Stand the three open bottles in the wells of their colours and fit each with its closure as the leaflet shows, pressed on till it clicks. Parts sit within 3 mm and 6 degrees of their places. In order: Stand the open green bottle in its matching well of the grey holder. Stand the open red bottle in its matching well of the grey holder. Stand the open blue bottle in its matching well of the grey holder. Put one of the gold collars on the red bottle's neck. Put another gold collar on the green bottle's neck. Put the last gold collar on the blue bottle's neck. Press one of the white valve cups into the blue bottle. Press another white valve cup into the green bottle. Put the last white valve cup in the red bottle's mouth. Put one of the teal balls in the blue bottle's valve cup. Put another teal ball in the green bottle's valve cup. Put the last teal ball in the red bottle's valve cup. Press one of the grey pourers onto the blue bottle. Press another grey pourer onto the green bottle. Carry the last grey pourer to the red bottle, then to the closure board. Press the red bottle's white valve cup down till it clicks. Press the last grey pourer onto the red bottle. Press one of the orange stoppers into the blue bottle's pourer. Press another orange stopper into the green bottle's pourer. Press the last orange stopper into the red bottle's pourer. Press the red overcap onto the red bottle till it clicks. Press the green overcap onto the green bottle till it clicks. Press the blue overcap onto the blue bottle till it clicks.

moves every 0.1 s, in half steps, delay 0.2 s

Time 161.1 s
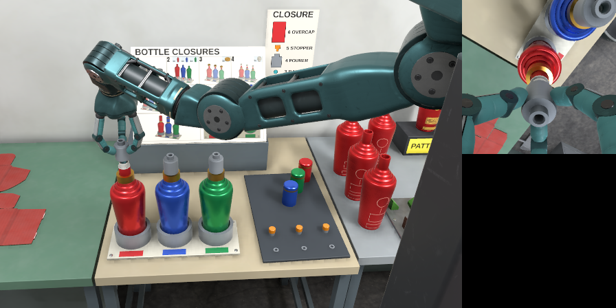C533 R442637469500600500513500401027t500479651i519511651m481511651e504589425

R519482513
R541494529500502500500
R561510544
R577522552500504500500
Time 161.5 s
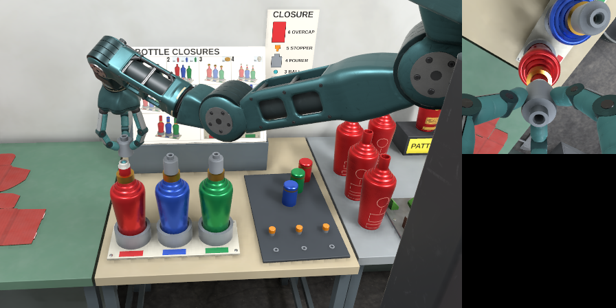C533 R446635473500600500513500401027t500479651i519511651m481511651e507593427

R585526553
R589532548499504497500
R589534542
R591538536500502500500
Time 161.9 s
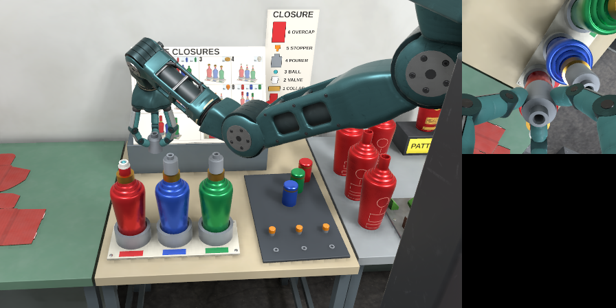C533 R464641484500600499510499401027t500479651i519511651m481511651e518605432

R593542530500502500500
R593544526
R592544521500502500500
R593546520501504498500
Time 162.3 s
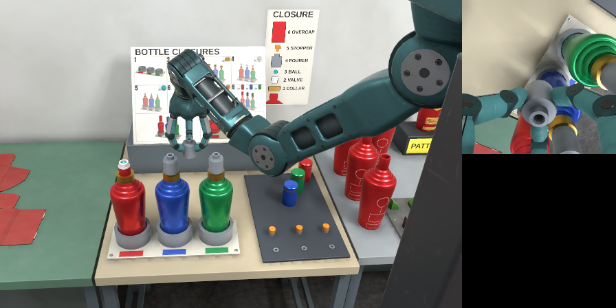C533 R487651491500600499509499400027t500479651i519511651m481511651e532616432

R592548515
R591550513500502500500
R588554507500502500500
R585560504
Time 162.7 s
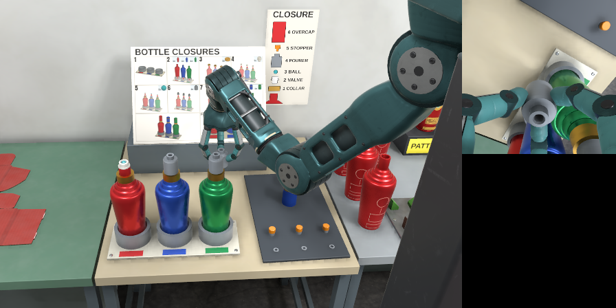C533 R505660494500600499507499400027t500479651i519511651m481511651e545625429

R583564499
R580568494
R575570490
R570574486
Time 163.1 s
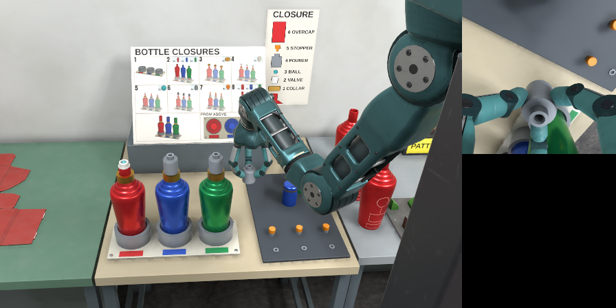C533 R523674494500600499506499400027t500479651i519511651m481511651e557632422

R565578484
R547576487
R528570493
R514556496
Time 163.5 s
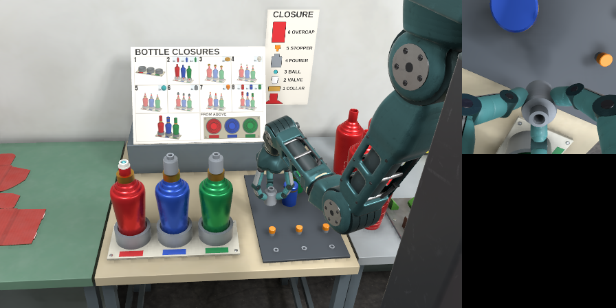C533 R536691492500600499506499400027t500479651i519511651m481511651e565636415

R504540499
R500520500
hold
hold
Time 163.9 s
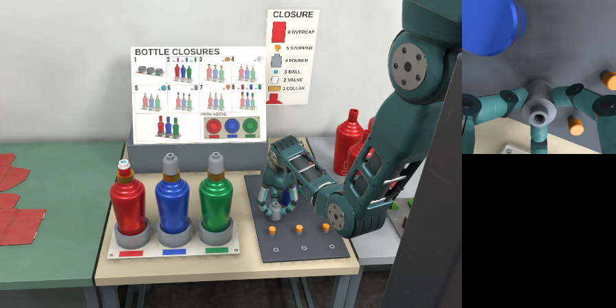C533 R538700491501600499506499400027t500479651i519511651m481511651e566636414

hold
hold
R498504499
R500506500t500527485i466480476m534480476
R500504500t500510496i487492494m513492494
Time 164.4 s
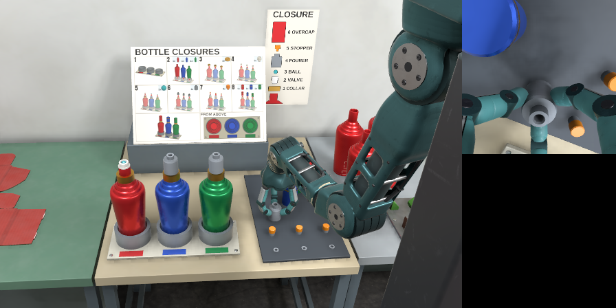C533 R538700491501600500506500400027t500479651i519511651m481511651e566636414

R500502500t500499500i500500501m500500501
Rt500499500i501500500m499500500
R500500500t500499499i501500499m499501499
R500500500t500499499i501501499m499501499
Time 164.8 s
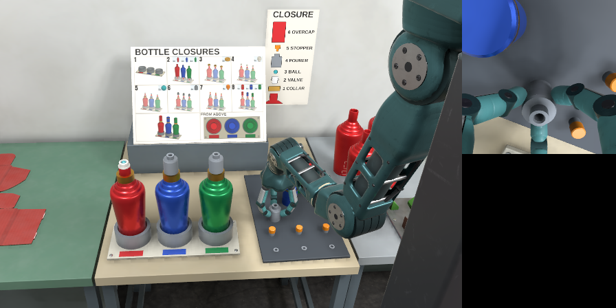C533 R538700491500600500506500400032t500476652i521512652m479512652e566636414

R500494500t500496500i504502500m496502500
R500478500t500494501i505503500m495503500
R500462500
R498452499m498501500
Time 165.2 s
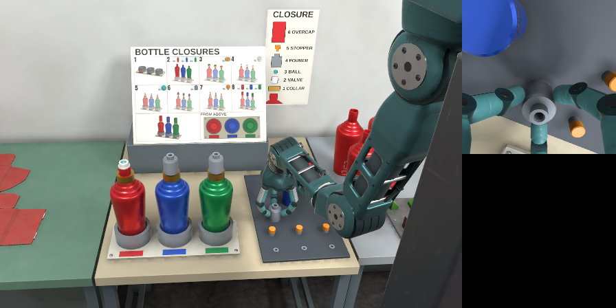C533 R538698491501600500506500400039t500472651i524514652m476514652e566636414

R491444501t500501501i498499501m501499501
R472438507t500503501i497498501m503498501
R451432513t500504500
R435430516t500503499i496498499m504498499
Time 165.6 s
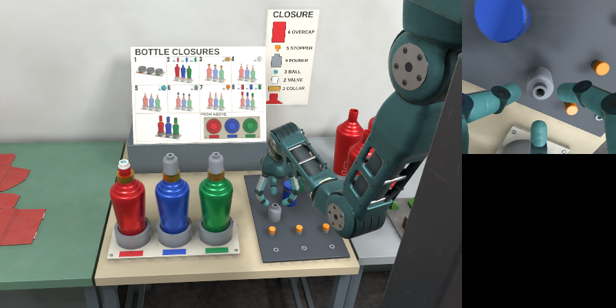C533 R535686492500600500506500400041t500471653i525514653m475515652e565636415

R427430515t500512496i485491494m514492494
R424434512500498500500t500503499i496498498m504498498
R423436507t500507498i490494496m510494496
R421440502500498500500t500495502i507504503m494503503
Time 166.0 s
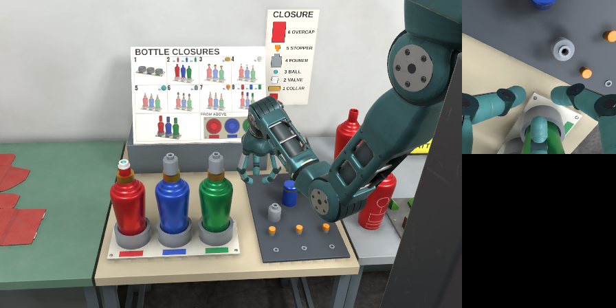C533 R518670495501600500507500400022t500479650i515509650m484509649e556631424

R416442498
R413446493500496500500t500495502
R412450491
R412454486499496502500
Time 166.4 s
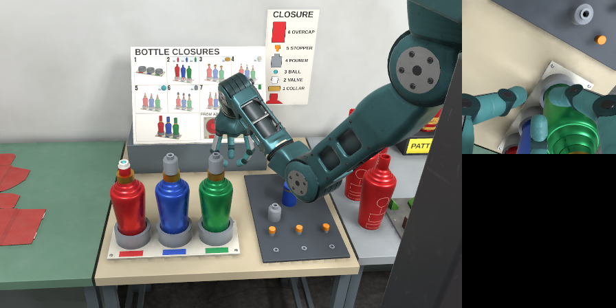C533 R499657494501600500509500400032t500475652i521512652m479512652e544624430

R411456482499496502500
R412458480500496500500
R410458477500496500500
R410462473500496500500
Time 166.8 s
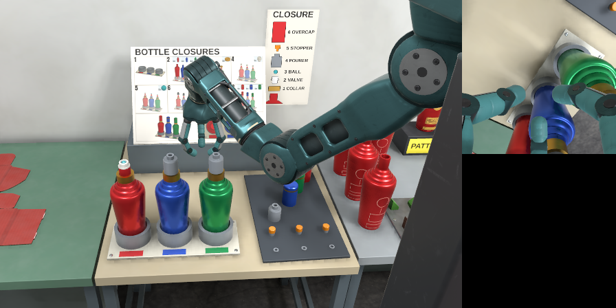C533 R480648490501600500512500401033t500475652i522512652m479512652e530615432

R411466469500494500500
R413470463
R413474457499496502500
R416484450499496502500
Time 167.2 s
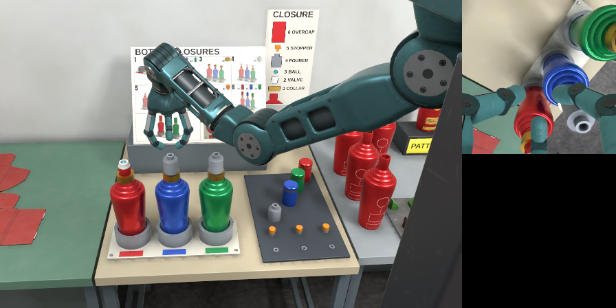C533 R460641482501600500515500401033t500475652i522512652m479512652e517604432

R420490445
R434496447500498500500
R447498458
R472498478501498503500
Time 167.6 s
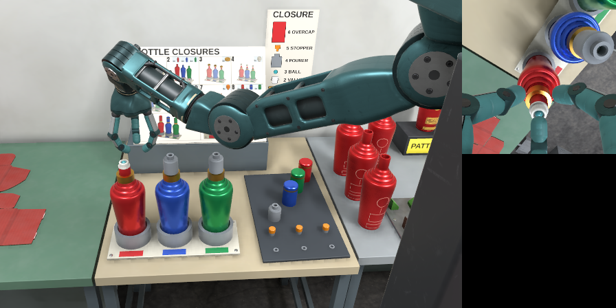C533 R446639472501600500517499401033t500475652i522512652m479512652e507593427

R492498493
hold
hold
hold
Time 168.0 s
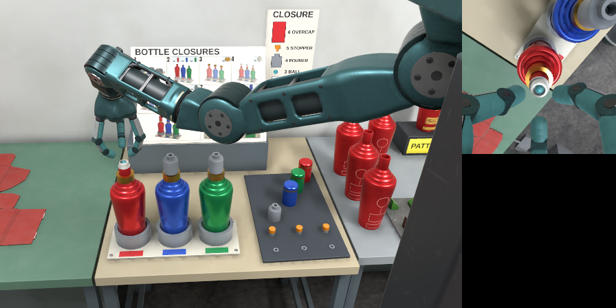C533 R442639469500600500518500402033t500475652i522512652m479512652e505591425

R500522500
R500544500t500502500i498499500m502499500
R500544500t500505500i496498500m504498500
R500532500500500500500
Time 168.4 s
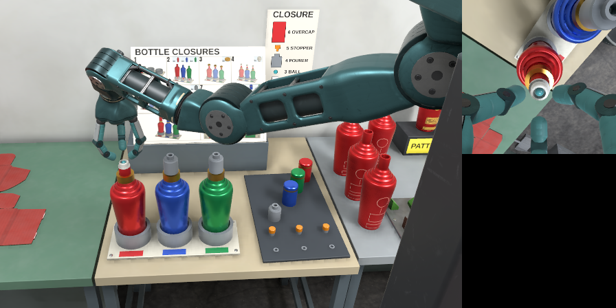C533 R442644469500600500518500402033t500475652i521512652m479512652e505592425

R502518501t500505500i496497500m504498500
Rt500504500i496497500m504498500
Rt500504500i496498500m504498500
Rt500505498i492496497m507496497
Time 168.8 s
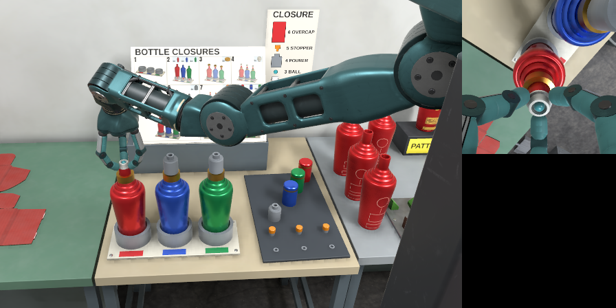C533 R442648469500600500518500402022t500481653i517510653m483510653e505592425

R500500500i493496496
Rt500506497i492495496m508496496
R500502500t500506498m507496497
R500508500
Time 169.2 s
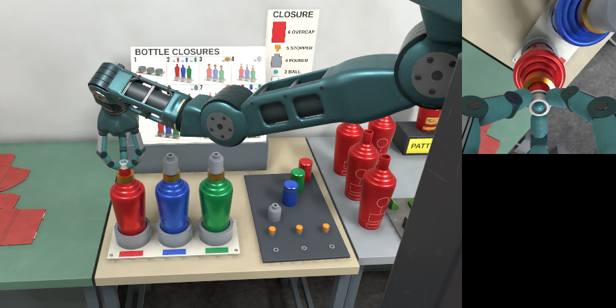C533 R442648469500600500518500402018t500483652i515509652m485509652e505592425

R500516500
R500524500
R500530500
R500532500
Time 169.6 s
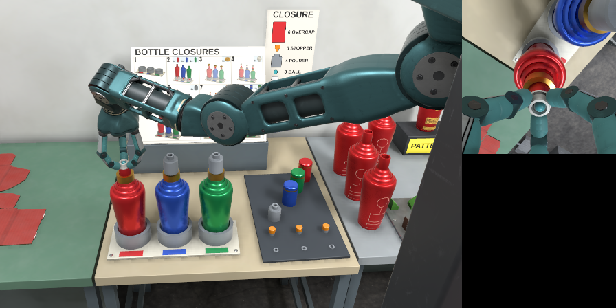C533 R442648469499600501518501402018t500483652i515509652m485509652e505591425

hold
hold
hold
R500520500
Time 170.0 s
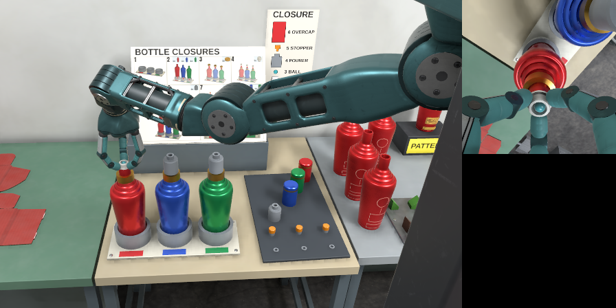C533 R442649469499600501518501402018t500483652i515509652m485509651e505591425

R500510500
R500500500
R500494500
R500492500
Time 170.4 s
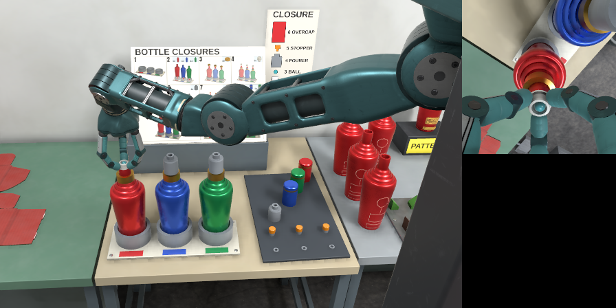C533 R442648469500600500518500402018t500483652i515509652m485509652e505592425

hold
Rt500507497i491495496m509495496
Rt500508497i490494495m510494495
R500496500t500506497i492495496m508495496
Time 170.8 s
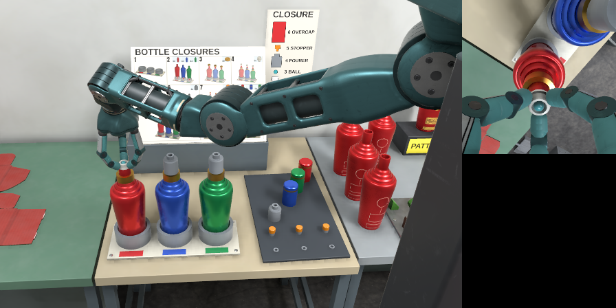C533 R442648469500600500518500402018t500483652i515509652m485509652e505592425

R500500500t500502499i497498499m502499499
R500504500t500499500i501500500m499500500
Rt500498500i501501500m498501500
R502502501t500498500i502501500m498501500
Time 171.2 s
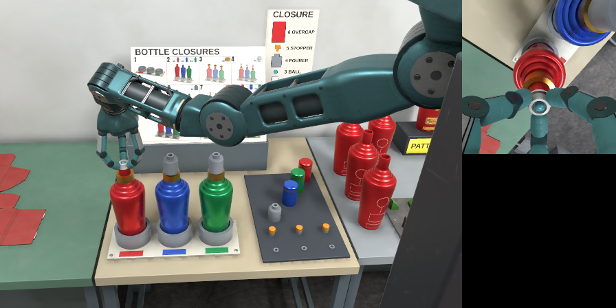C533 R442648469500600500518500402020t500482653i516509653m484509652e505592425

R500500500t500497500i502501500m498501500
R500496500t500494500i505503500m495503500
R500480500i505503500
R504464501t500498500i502501500m499501500
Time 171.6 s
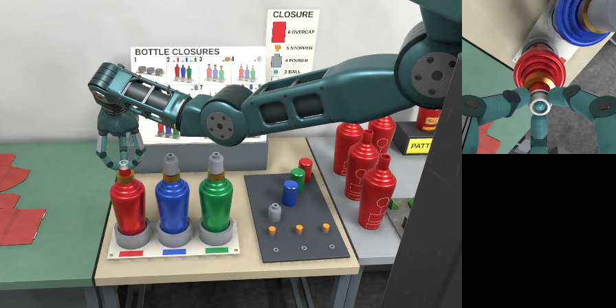C533 R442647469500600500518500402028t500477653i519511653m481511652e505592425

R512460508t500495500i505503500m496503500
R525468519t500493500i506503500m494503500
R548482538498502499500t500494500
R572492555498504499500
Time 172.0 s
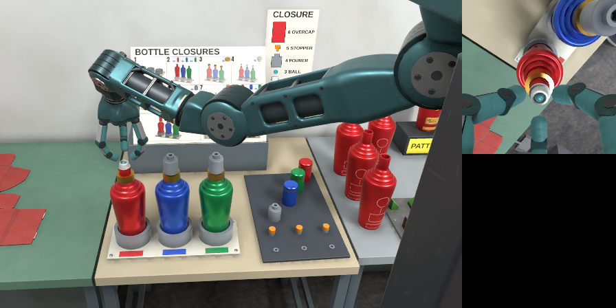C533 R444640471500600500518500402038t500472653i524514653m477513652e507593426

R587504560500504500500
R591510555500504500500
R594520545501506498500
R593528537501506498500
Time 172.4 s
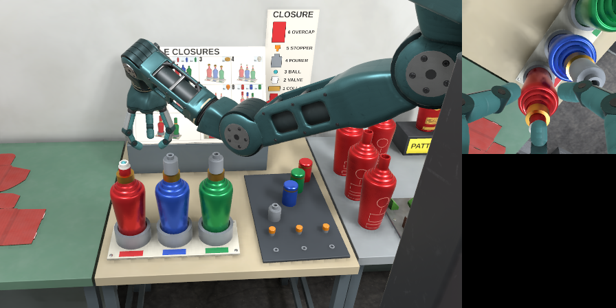C533 R462640483500600500515500401045t500469653i527515653m474515652e517604432

R595536531
R596538529500504500500
R595542525500506500500
R595546520
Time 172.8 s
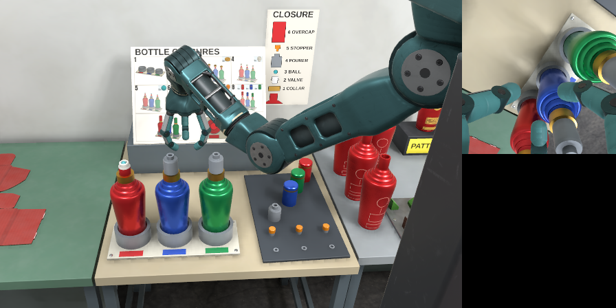C533 R483647491500600500511500401045t500469653i527515653m473515652e531615433

R595548514499502497500
R593550511499504497500
R588554507500504500500
R590558504
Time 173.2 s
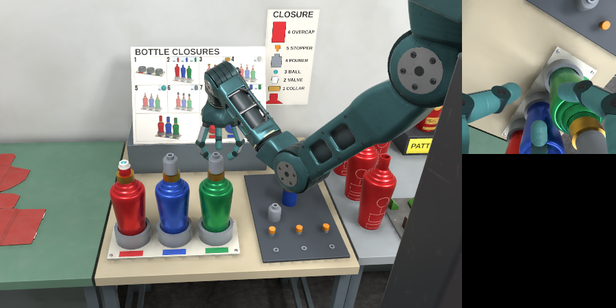C533 R506659495500600500508500400045t500469653i527515653m473515652e544624430

R587562499500502500500
R583566493
R580568488
R577568486
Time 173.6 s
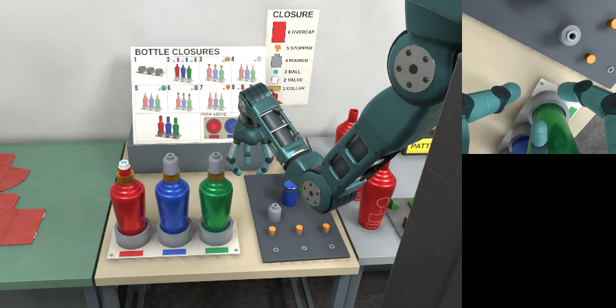C533 R523671494500600499507499400045t500469653i527515653m473515652e557632423

R566562487
R551550488501502498500
R528528493
hold
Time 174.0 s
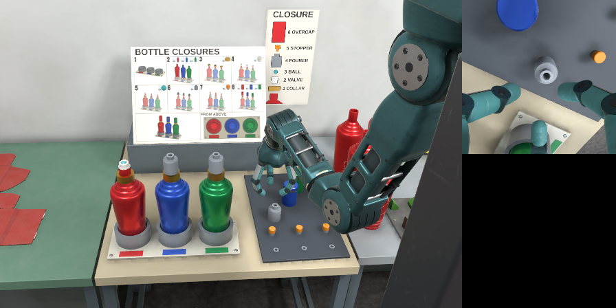C533 R537684491500600499506499400045t500469653i527515653m473515652e565636415

hold
R498500499
R500504500
R499524502
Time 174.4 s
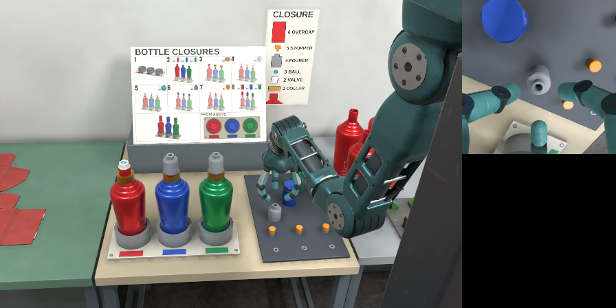C533 R538686491501600500506500400045t500469653i527515653m473515652e566636414

R499544502499500502500
R499552502
R500550500t500503500i497498500m502499500
R500540500502500501500t500505500i495497500m504498500
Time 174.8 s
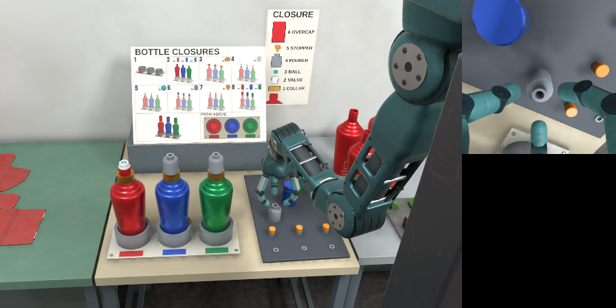C533 R538695491500600499506499400045t500469653i527515653m473515652e566636414

R500528500t500505500
R501514498t500505500i495497500m504498500
R500504500t500505500i495497500m504498500
Rt500505500i495497500m504498500
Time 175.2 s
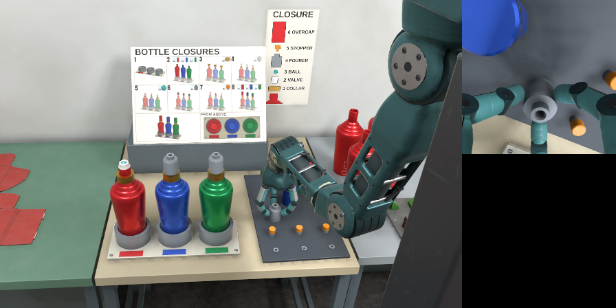C533 R538700491500600500506500400035t500475653i522513653m477513652e566636414

R500500500t500501499i498499499m501499499
Rt500515493i481489489m518489490
Rt500528484i465480474m534480476
R500498500t500537475i457475461m542475463
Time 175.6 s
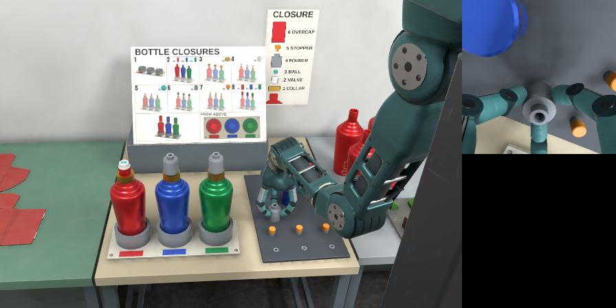C533 R538700491500600500506500400029t500478652i519511652m479512652e566636414

R500480500t500534478i460477466m540477468
R495458502t500528484i465480474m534480476
R478438509t500525486i468482477m531482479
R459424515
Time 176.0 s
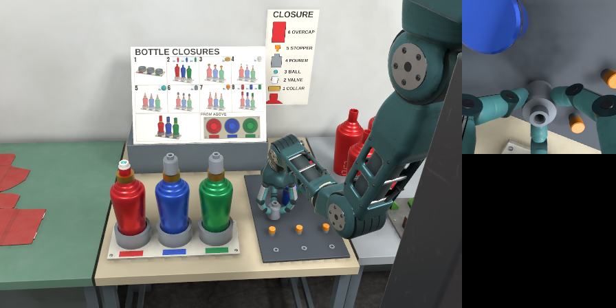C533 R538696492500600500506500400027t500479651i519511652m480512651e566636414

R443420518
R431422516498502499500
R426426512
R423430509500500500500
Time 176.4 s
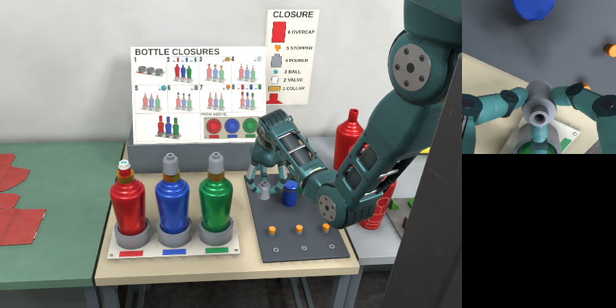C533 R526679495500600500505500400028t500479651i519511652m480512651e559633421

R419434502
R415438496
R412442491500498500500
R411446488500496500500
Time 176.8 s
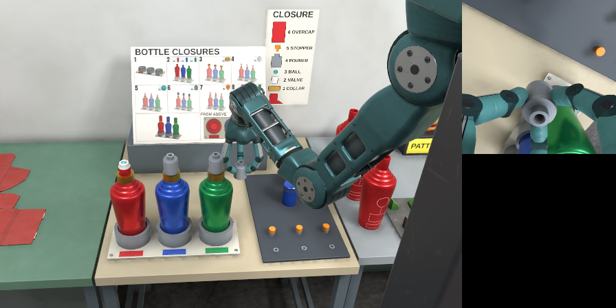C533 R508664496500600500505500400028t500479651i519511652m480512651e548627428

R410448486
R409450481497496501500
R410452477
R411454475500496500500
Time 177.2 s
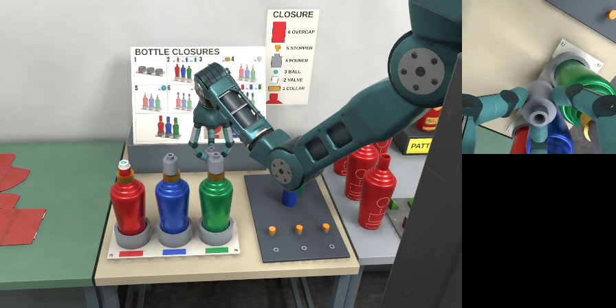C533 R486651491500600499509499400028t500479651i519511652m480512651e535618432

R408454472
R410456467500496500500
R412458461
R414464455501498503500
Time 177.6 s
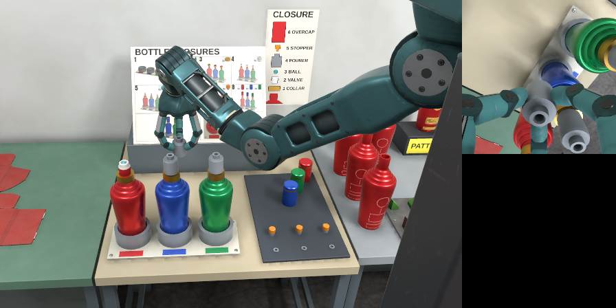C533 R466642485500600500511500401028t500479651i519511652m480512651e521607432

R414474449501498503500
R416482443
R427492449500498500500
R442502459t500527485i466481475m533481477
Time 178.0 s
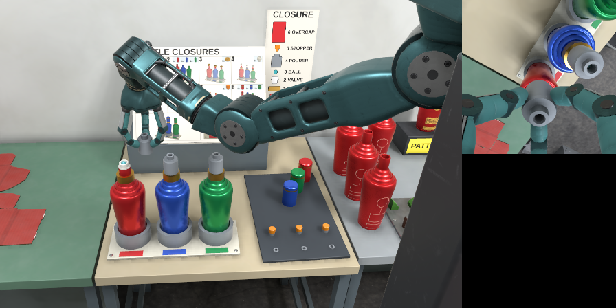C533 R450637475500600500512500401028t500479651i519511652m480512651e509595428

R470504477
hold
Rt500525487i468482478m532482479
hold
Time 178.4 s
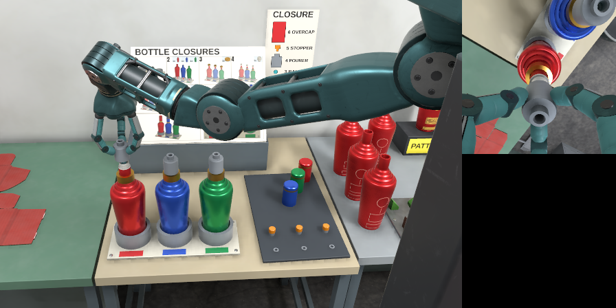C533 R442637469500600500513500401027t500479651i519511652m480512651e504589425

hold
hold
R500516500
R499532502
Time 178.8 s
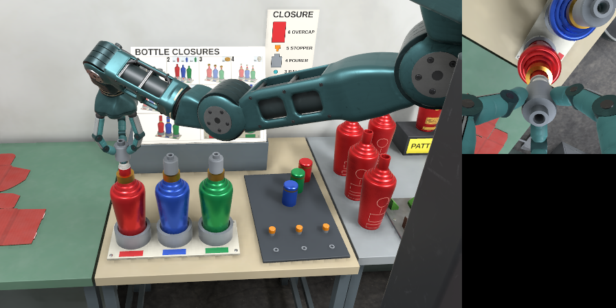C533 R442638469500600500513500401028t500479652i519511652m480512651e504590425

R501538503
R502538501
R500534500
R498528499
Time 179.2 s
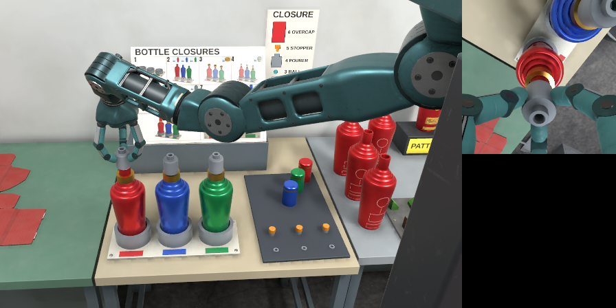C533 R442646469500600500513500401028t500479652i519511652m480512651e505591425

R498524499
R501526498t500527485i466481475m533481477
R503528499t500530482i462479470m537479472
R500524500t500533479i460477466m540477468
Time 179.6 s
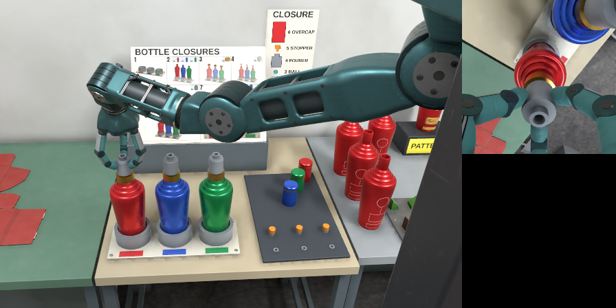C533 R442648469499600501513501401027t500479651i519511651m480512651e504590425

R497516501t500535477i459476464m541476465
R498508499
R500500500
R500494500
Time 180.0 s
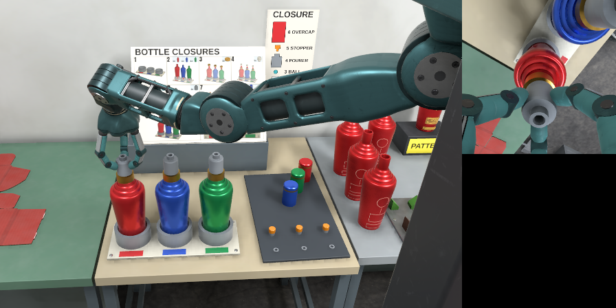C533 R442648469500600500513500401027t500479651i519511651m480512651e505591425

R500492500
Rt500530482i463479471m537479472
Rt500528483i465480473m535480474
Rt500532480i461478468m538478469
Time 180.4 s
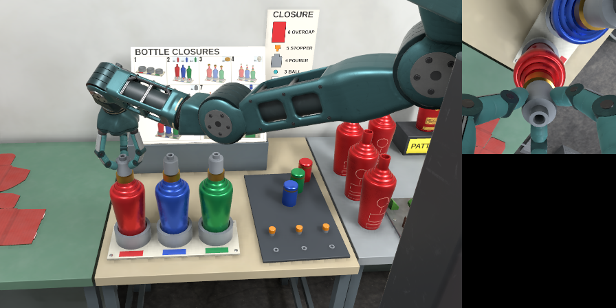C533 R442648469500600500513500401027t500479651i519511651m480512651e505591425

Rt500526486i467481477m532481478
R500500500t500509496i488493494m512493494
R500504500t500499500i500500501m500500501
Rt500499500i501500500m499501500
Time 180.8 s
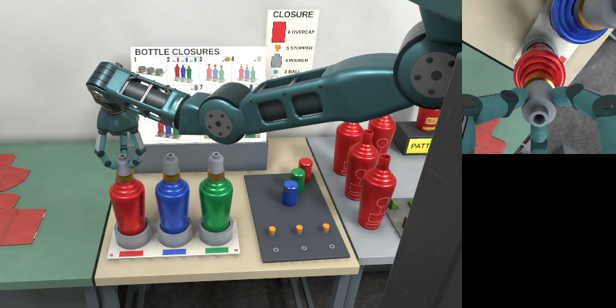C533 R442648469500600500513500401028t500478651i519511652m480512651e505591425

Rt500499500i501501500m499501500
R502502501t500499499i501501499m499501499
R499496502t500495500i504503500m496502500
R500478500t500494500i506503500m495503500
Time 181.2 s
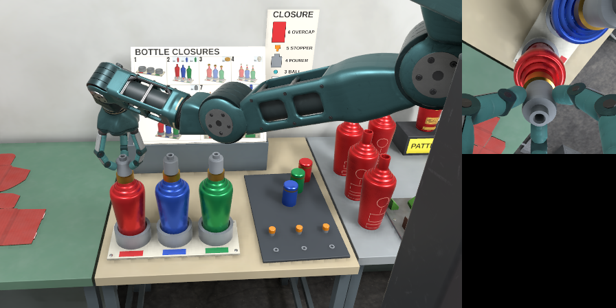C533 R442648469500600500513500401033t500476652i522512652m478513652e505591425

R503460499t500495501i506503500
R505454498i503502500m498501501
R513458494t500502501i498499501m502499501
R536474483t500504500i496498500m507496500
